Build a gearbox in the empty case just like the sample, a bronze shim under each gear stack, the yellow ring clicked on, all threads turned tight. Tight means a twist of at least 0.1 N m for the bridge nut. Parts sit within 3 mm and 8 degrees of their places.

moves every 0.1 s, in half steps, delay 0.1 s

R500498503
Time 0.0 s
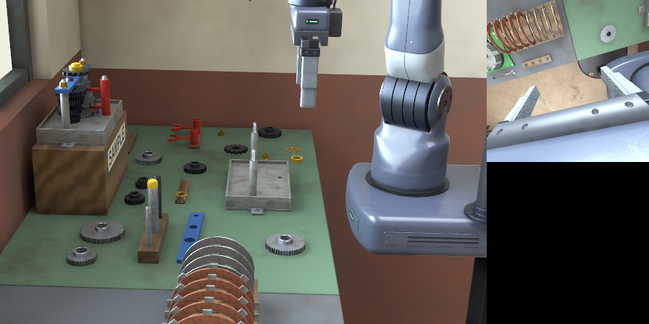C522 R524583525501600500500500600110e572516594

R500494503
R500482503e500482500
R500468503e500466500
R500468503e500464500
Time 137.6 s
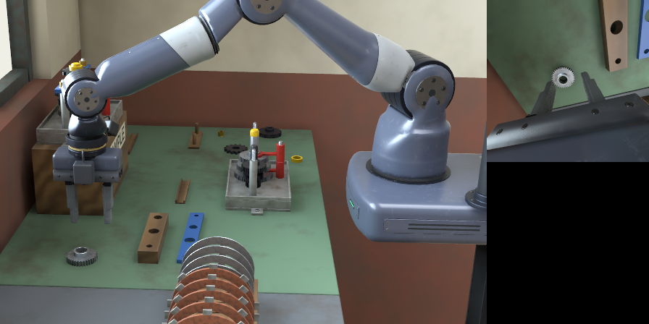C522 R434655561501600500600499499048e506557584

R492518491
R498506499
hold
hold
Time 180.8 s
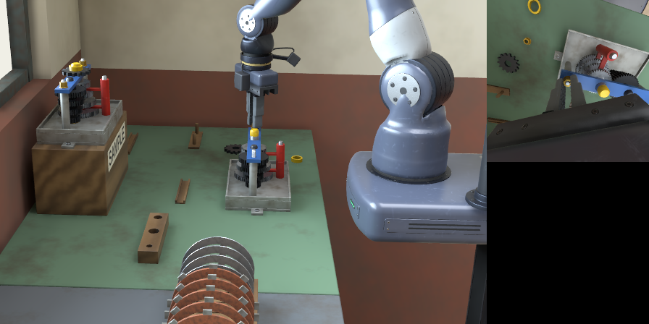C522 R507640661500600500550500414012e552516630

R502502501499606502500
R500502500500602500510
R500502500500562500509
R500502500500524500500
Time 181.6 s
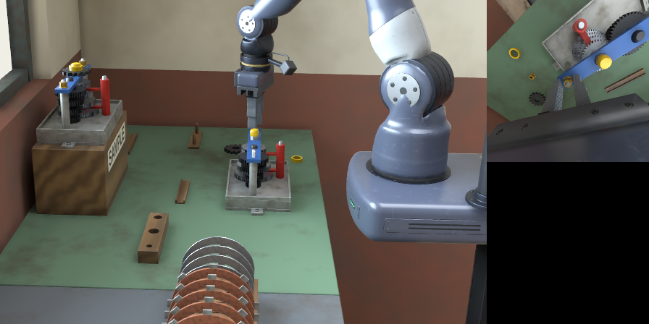C522 R507641661500600500471500404021e551517630

R500498500500398500500
R500500500500394500500
R500500500500392500500
R500500500500394500500
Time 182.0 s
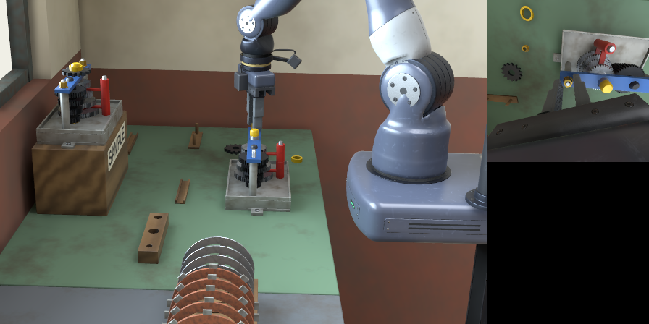C522 R507641661500600500545500411021e551517630

R503498500500394500500
R503498500500394500500
R500500500500394500500
R500500500501394498500
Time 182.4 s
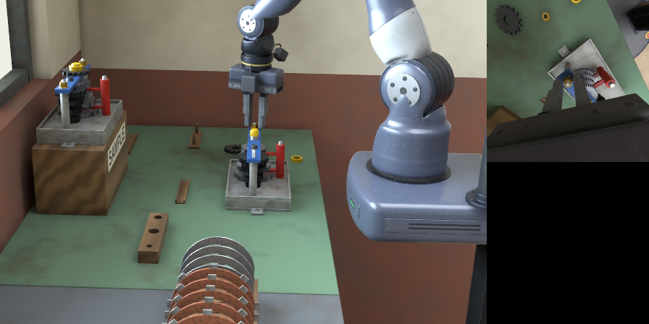C522 R507641661500600500596500471021e552517630

R500500500501396498500
R501498498500394500500
R502498501500394500500
R502500501500394500500
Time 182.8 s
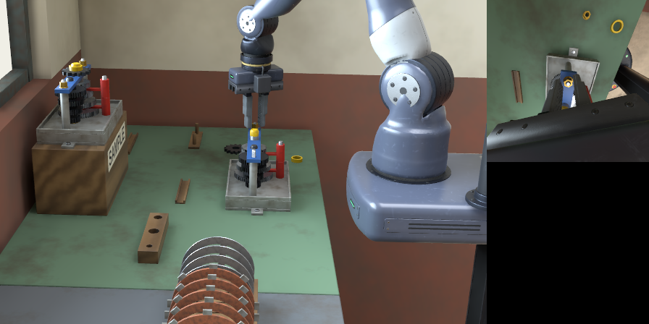C522 R507640661500600500587500549021e552517630

R500500500501394498500
R501500498501394498500
R501498498500392500500
R502498501500394500500
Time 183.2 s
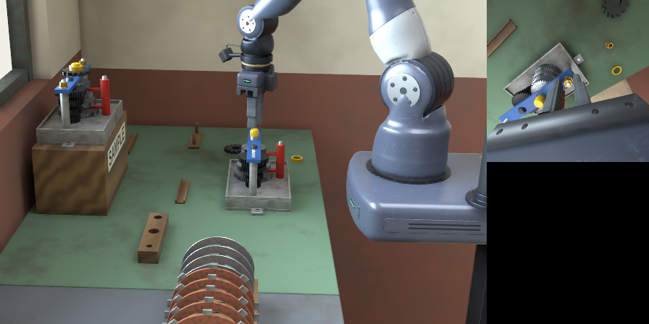C522 R507641661500600500525500597021e552517630

R502500501501394498500
R500500500501394498500
R500500500500394500500
R500498500500394500500
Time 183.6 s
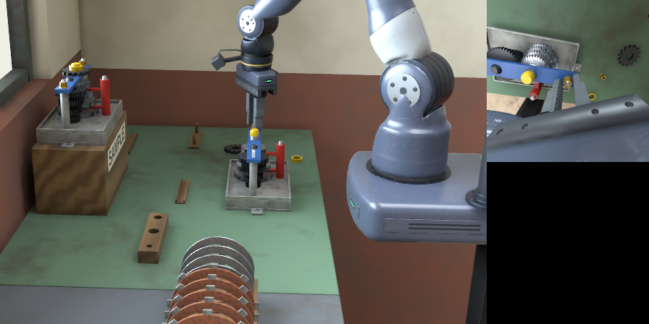C522 R507641661500600500456500590021e552517630

R501498498501394498500
R501498498501394498500
R502500501500394500500
R502500501500400500500
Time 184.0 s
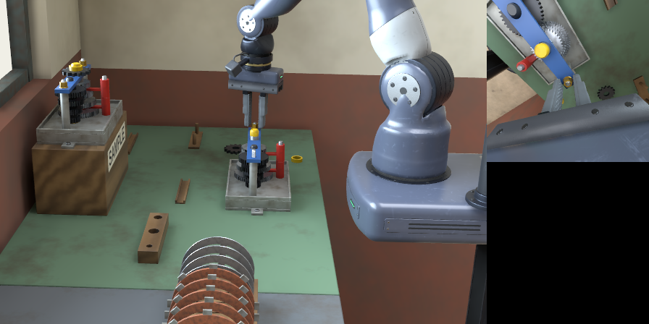C522 R507640661500600500402500522021e552516630

R500500500500438500500
R500500500500478500500
hold
R501498498500500500487
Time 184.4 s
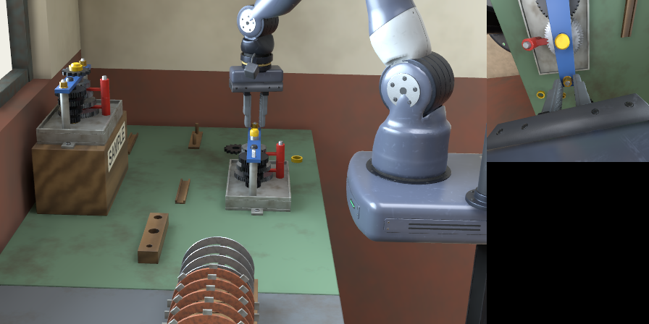C522 R507640661500600500401500483021e552517630

R501498498
hold
hold
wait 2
R500500500500546500500
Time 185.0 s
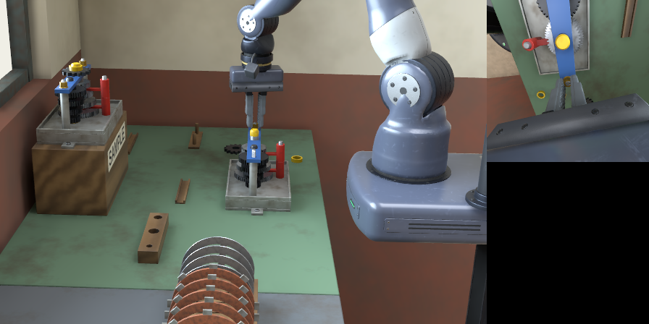C522 R507640661500600500401500484012e552516630

R500500500500590500500
R500500500500606500500
R500500500500606500500
R500500500499606502500
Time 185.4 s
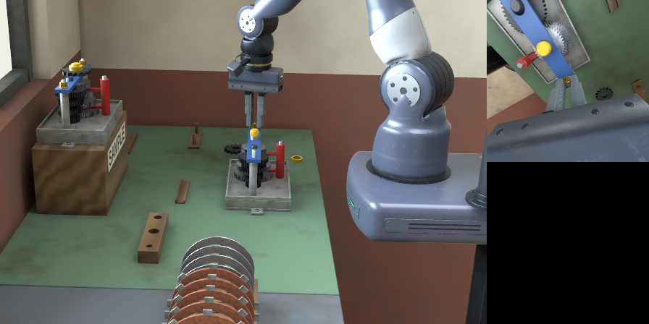C522 R507640661500600500407500537012e552517630

R500500500500606503500
R500500500500608500500
R500500500500606500500
R500500500500606500500
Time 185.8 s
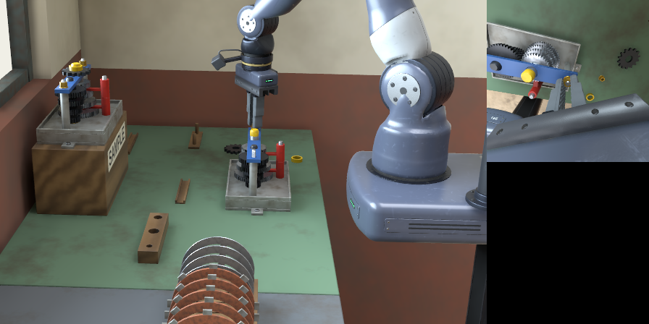C522 R507640661500600500461500592012e552517630

R500500500499606502500
R500500500500606503500
R500500500502608501500
R500500500500606500500
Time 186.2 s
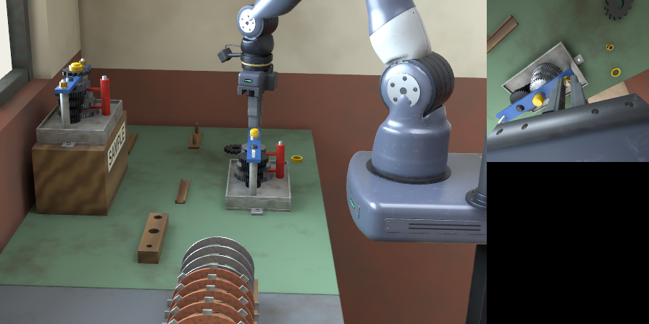C522 R507640661500600500540500592012e552517630

R500500500499606502500
R500500500499606502500
R500500500499608502500
R500500500500608500500
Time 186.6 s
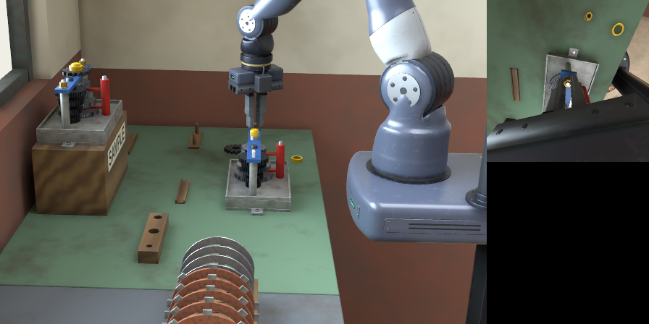C522 R507640661500600500594500535012e552517630

R500500500502606501500
R500500500502606501500
R500500500499608502500
R500500500499604502500
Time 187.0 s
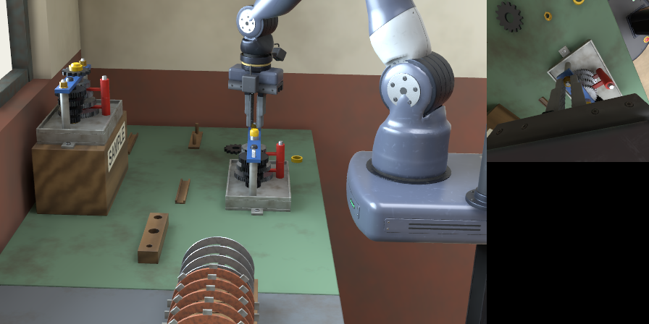C522 R507641661501600500590500456012e551517630

R500500500502606501500
R500500500502608501500
R500500500500608503500
R500500500499606502500
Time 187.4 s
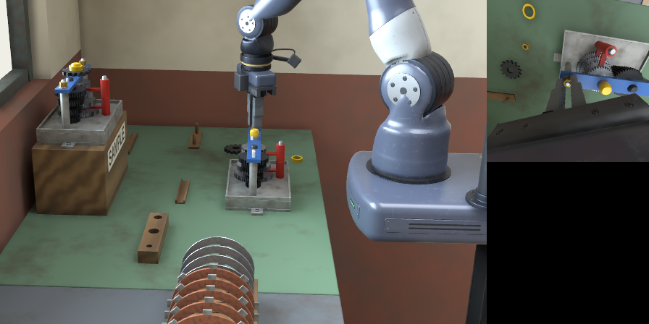C522 R507641661500600500531500405012e551517630

R500500500500598500510
R500500500500562500509
hold
hold
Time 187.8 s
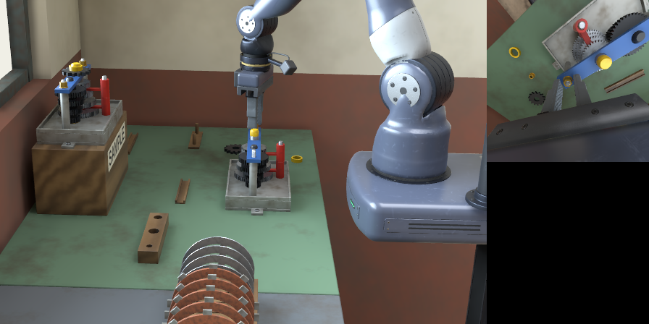C522 R507641661500600500466500406022e551517630

R503500500500492500500
R501500498500456500500
R500498500500416500500
R500498500500396500500
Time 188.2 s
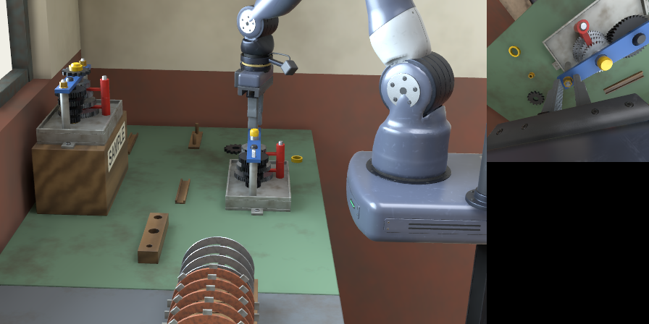C522 R507641661500600500477500403021e551517630

R502500501500394500500
R502500501500394500500
R500500500500394500500
R501500498500394500500
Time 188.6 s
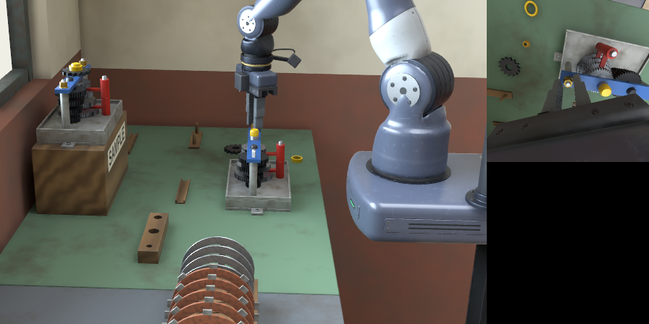C522 R507641661500600500554500416021e552517630

R501500498501394498500
R500498500501392498500
R500498500500392500500
R502500501500394500500
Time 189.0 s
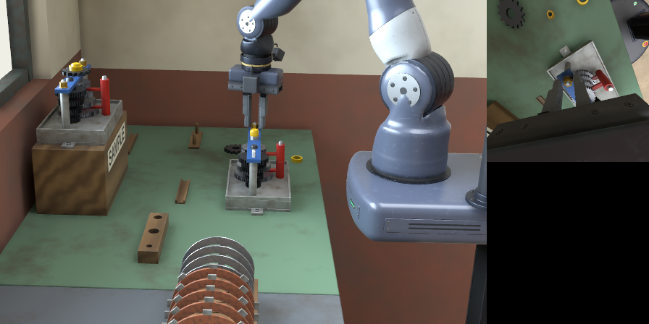C522 R507641661500600500598500481021e551517630

R502500501500394500500
R500500500501394498500
R501500498501396498500
R501500498500394500500
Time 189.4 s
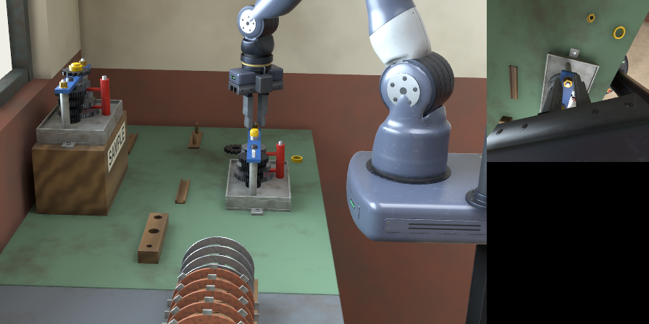C522 R507641661500600500582500557021e552517630

R502498501500394500500
R502498501501394498500
R500500500501392498500
R500500500500394500500
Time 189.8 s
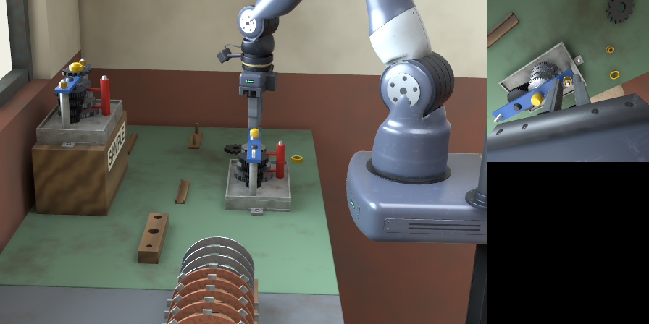C522 R507641661500600500516500599021e552517630

R500500500500394500500
R501498498501394498500
R501498498501394498500
R500500500500394500500
